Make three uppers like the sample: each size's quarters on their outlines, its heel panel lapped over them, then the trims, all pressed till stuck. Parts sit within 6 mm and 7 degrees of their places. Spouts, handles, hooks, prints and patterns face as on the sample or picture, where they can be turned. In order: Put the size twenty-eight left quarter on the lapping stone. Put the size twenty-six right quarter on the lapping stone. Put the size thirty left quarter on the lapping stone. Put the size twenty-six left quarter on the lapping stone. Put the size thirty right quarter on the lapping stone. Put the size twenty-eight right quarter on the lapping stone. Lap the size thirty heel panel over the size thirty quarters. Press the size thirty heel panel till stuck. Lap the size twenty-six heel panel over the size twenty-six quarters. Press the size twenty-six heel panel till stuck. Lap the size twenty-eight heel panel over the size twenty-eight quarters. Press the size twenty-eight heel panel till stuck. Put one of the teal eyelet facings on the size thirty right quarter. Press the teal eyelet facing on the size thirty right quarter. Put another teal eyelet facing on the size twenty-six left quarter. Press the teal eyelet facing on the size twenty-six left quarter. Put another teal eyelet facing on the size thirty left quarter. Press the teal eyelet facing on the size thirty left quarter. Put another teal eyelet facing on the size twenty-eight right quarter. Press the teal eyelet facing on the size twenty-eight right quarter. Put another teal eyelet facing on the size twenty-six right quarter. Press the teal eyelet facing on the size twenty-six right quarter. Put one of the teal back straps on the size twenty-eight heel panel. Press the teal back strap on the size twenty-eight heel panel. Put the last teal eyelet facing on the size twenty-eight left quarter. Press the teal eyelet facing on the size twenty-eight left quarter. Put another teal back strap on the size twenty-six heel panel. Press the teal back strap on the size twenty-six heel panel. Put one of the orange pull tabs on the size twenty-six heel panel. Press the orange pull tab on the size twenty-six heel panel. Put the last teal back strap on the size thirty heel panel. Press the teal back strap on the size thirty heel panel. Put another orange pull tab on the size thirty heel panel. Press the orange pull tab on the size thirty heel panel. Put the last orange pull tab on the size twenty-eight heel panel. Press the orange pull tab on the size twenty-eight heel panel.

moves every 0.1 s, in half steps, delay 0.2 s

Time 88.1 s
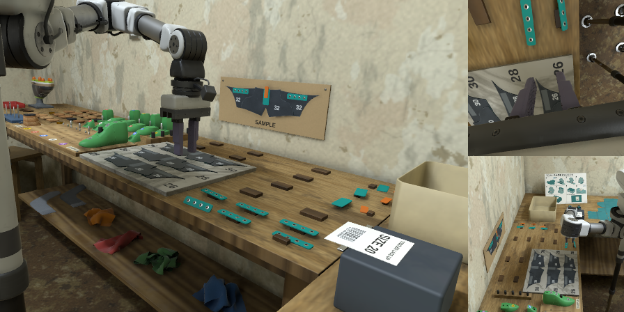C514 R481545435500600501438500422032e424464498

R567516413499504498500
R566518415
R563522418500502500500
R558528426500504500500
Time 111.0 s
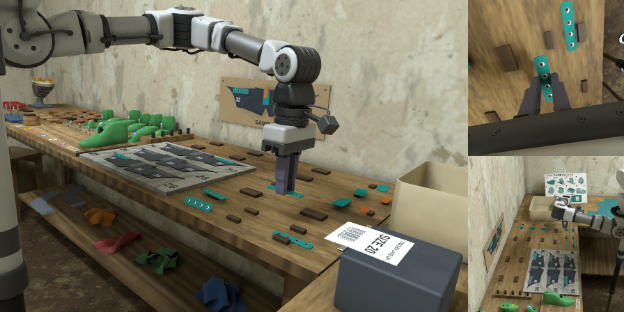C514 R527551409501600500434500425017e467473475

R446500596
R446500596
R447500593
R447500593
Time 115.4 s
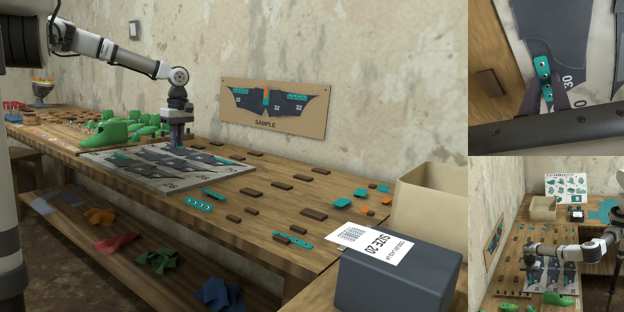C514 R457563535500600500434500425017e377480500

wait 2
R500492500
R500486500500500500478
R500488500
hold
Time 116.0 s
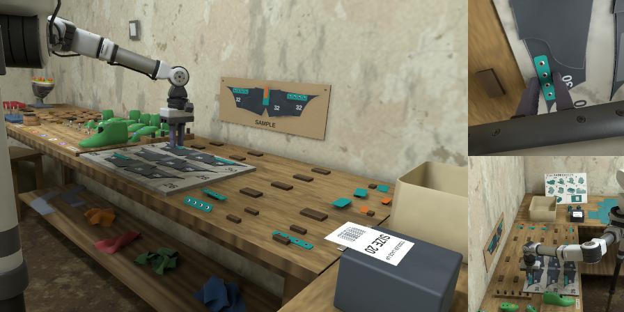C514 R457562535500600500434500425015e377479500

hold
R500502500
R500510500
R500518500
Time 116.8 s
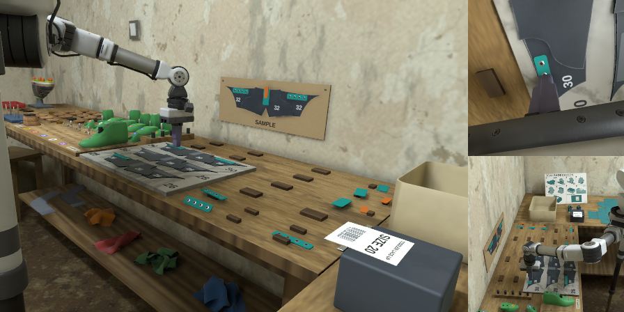C514 R457563535501600500434501425000e377480500

hold
R500504500
R501480496
R510452475
R517434448500500500532
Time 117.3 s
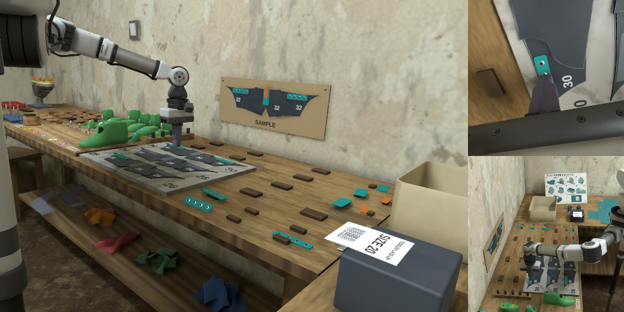C514 R457562535500600500434500425000e377479500

R527452424500502500500
R535480409
R537494401500502500500
R536496399500502500500
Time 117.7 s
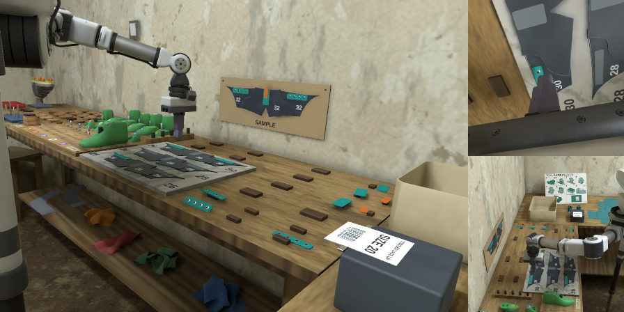C514 R461552522500600500433500426005e377472498

R536500399500502500500
R537500401498502501500
R537500401498504501500
R536500399
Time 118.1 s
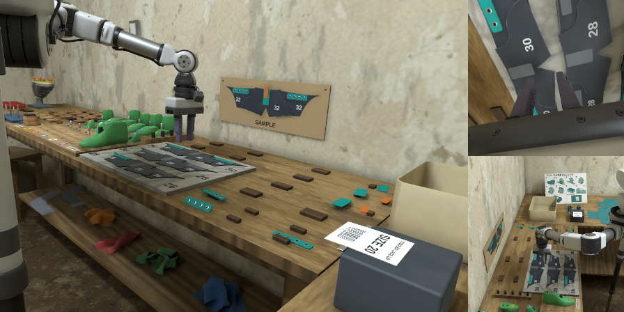C514 R469552501500600501432500427032e383469499

R536500399
R537500401499502498500
R537500401
R536500399500502500500
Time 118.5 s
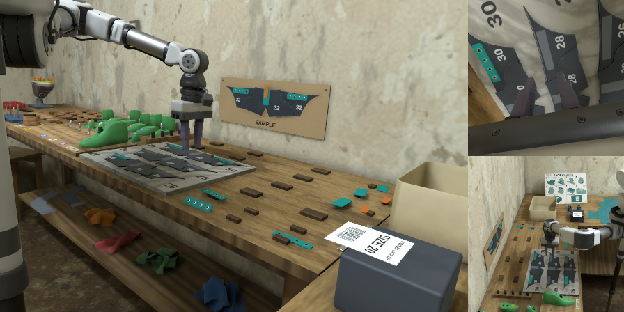C514 R477551479500600500431500428032e395467501

R536500399498502501500
R537500401498502501500
R537500401500502500500
R537502401500502500500
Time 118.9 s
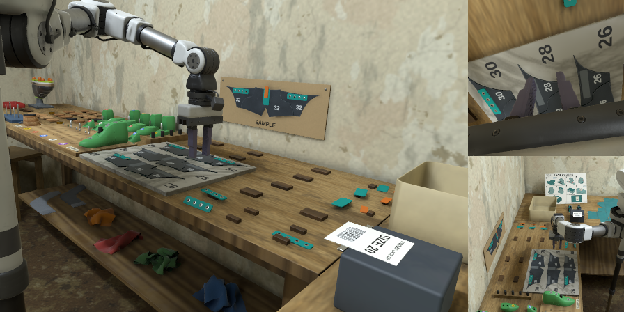C514 R485551457500600500430500429032e413467501

R534508404
R530516413498502499500
R521526442
R511532472500502500500
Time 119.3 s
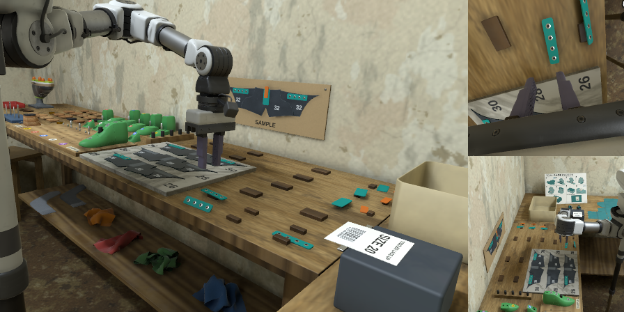C514 R493553436500600500429500430032e433469496

R502524491
hold
R501500502
hold
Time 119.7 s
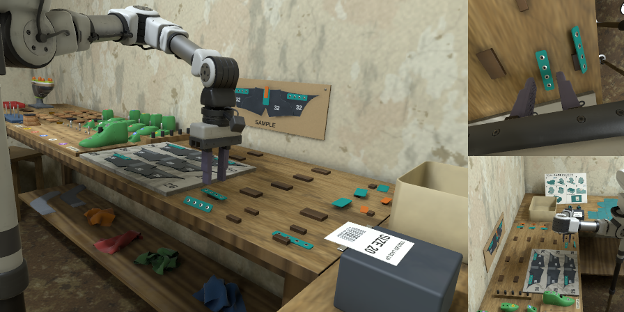C514 R495558430500600500428500431032e438472495

R500502500500500500496
R500520500
R502536499
R502536499
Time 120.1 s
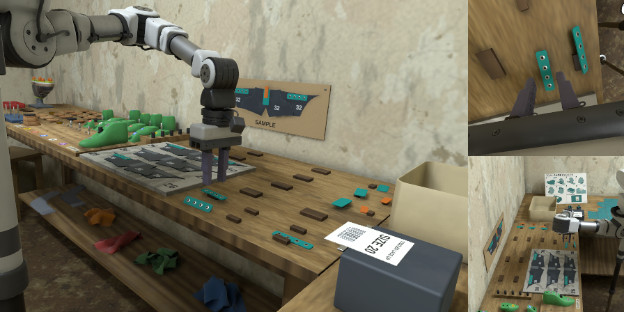C514 R495558430500600500428500431032e438473495

R500524500
R500512500
R500504500
hold
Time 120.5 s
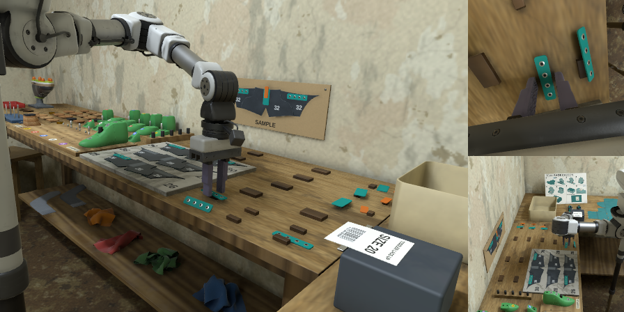C514 R495565430500600500428500431028e439476495

R500500500500500500481
hold
hold
hold
hold
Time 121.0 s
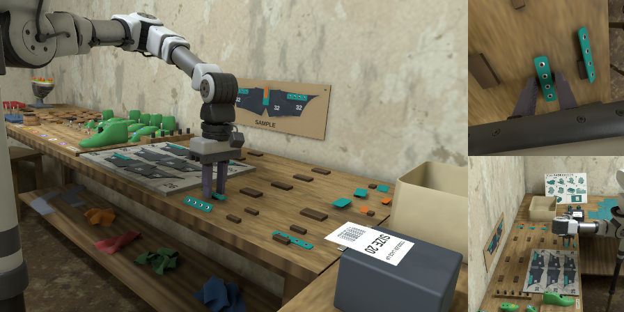C514 R495565430500600500428500431018e440476495

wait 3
R501480502
R498458507
R490448530
R482450555500498500500
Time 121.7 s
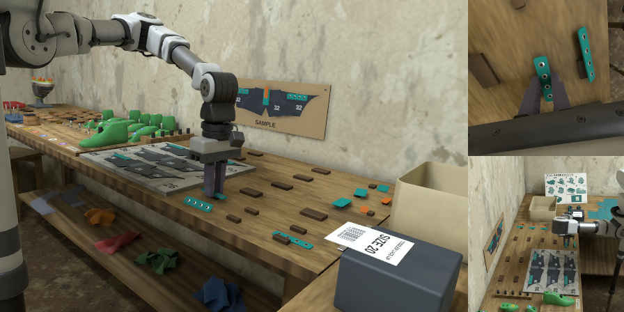C514 R495564430500600500428500431017e439475495

R475466575500496500500
R471484589500494500500
R470496593500494500500
R470500593500496500500
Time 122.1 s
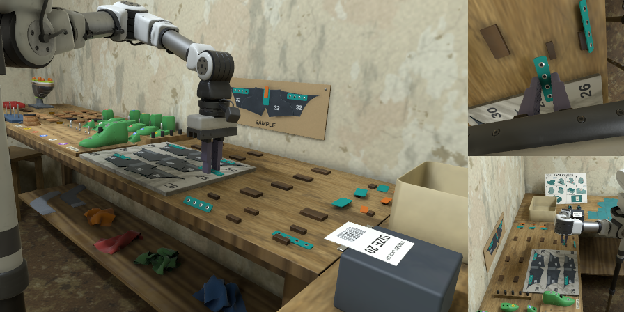C514 R491553443500600500429500429017e422468499

R470502593500496500500
R470502593500494500500e425508506
R473508588
R476516579501496502500
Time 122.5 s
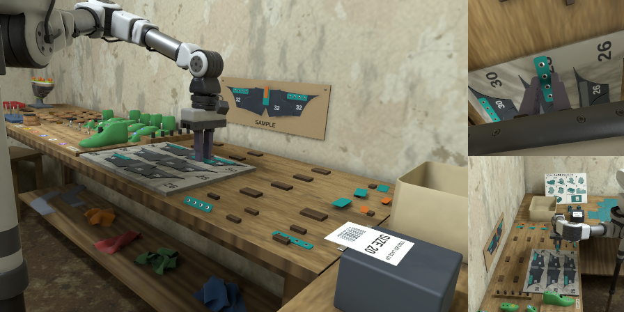C514 R485553461501600500432500427017e408468501

R483524552
R490530524
R496520507502500499500
R501508502
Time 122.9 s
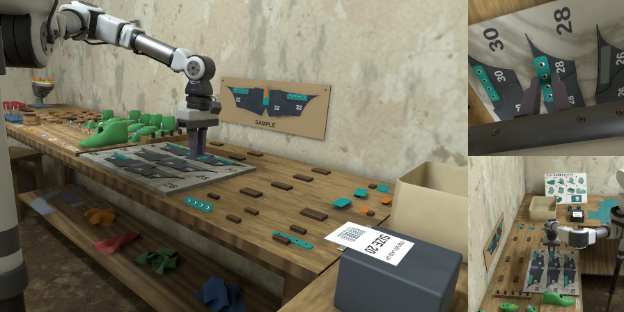C514 R480557478500600499434499425017e397471502

hold
hold
R501508498
R501518496500502500500
